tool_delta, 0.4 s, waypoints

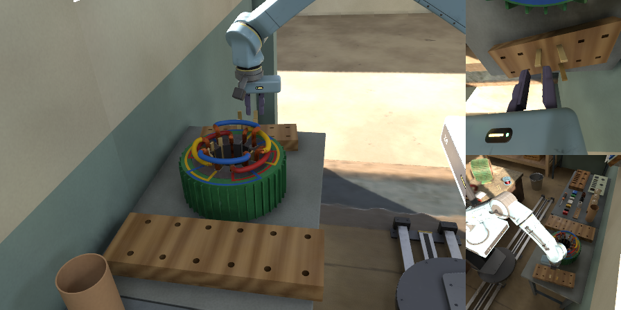R 13 443 890, -1 100 -1, -100 -1 8, 22. Base. Camera 561, -4 55 84, 100 8 0

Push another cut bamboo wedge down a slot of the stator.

R501496526501499500500 B500500500
